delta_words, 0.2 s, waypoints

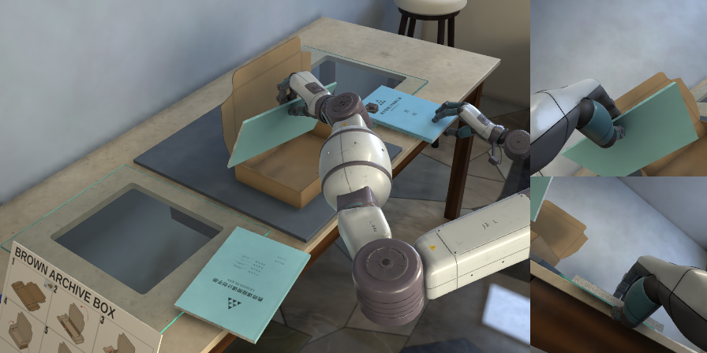R 520 1084 1763, -71 43 56, -34 -90 27, 16, tips 21 36 152, 28 70 154, 5 73 155. L 31 794 1403, -41 72 56, 43 69 -58, 1, tips 20 -43 152, 28 -64 154, 6 -64 154. Base. Camera 1102, -2 59 81, 100 4 0

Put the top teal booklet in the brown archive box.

R right 1 down 3 away 1 tipnear 1 tipright 1 close 15t502523494i501479491m502485493 L right 21 down 3 away 42 cw 4 close 1t505475491i501519491m501511494 B500500500
